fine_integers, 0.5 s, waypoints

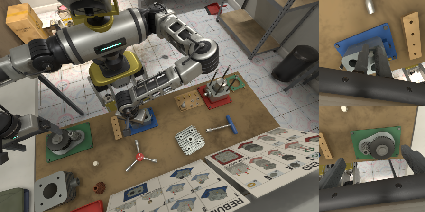R 283 -349 225, 0 0 -100, 0 -100 0, 110. L 321 -37 84, 0 0 -100, -67 -74 0, 14. Base. Camera 590 -49 736, -40 21 -89, 47 88 -1
28284,-34903,22478,-31414,-19,3,11000,32058,-3737,8387,-29260,11365,74,1411,0,0,0

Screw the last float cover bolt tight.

28291,-34905,22485,-31414,-16,2,11000,32169,-2964,8371,-30831,-5882,24,1411,4,-3,-1
